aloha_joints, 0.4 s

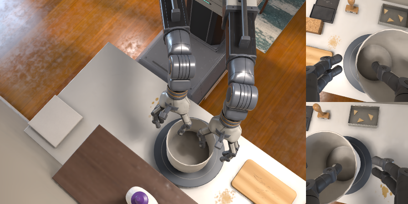R joints -44 96 256 -10 -73 125, 629 339 193, 40 15 -91, 20 -98 -8, 55, tips 0 -37 146, 12 35 147, -12 35 146. L joints 33 97 130 9 -75 66, 604 490 190, 40 8 -91, 18 -98 0, 54, tips 0 36 146, 12 -35 147, -12 -35 147. Torso joints 635. Camera 857 511 1177, -25 -25 -94, -63 78 -5
[0.582, 1.698, 0.130, 0.161, -1.308, 1.160, 0.43, 0.000, 0.036, 0.146, 0.012, -0.035, 0.147, -0.012, -0.035, 0.147, -0.774, 1.675, 0.256, -0.176, -1.272, 2.180, 0.43, 0.000, -0.037, 0.146, 0.012, 0.035, 0.147, -0.012, 0.035, 0.146, 0.635]

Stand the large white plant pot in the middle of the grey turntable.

[0.611, 1.826, 0.105, 0.168, -1.440, 1.153, 0.44, 0.000, 0.037, 0.146, 0.012, -0.036, 0.147, -0.012, -0.035, 0.147, -0.760, 1.782, 0.213, -0.166, -1.375, 2.146, 0.44, 0.000, -0.037, 0.146, 0.012, 0.036, 0.147, -0.012, 0.035, 0.146, 0.635]
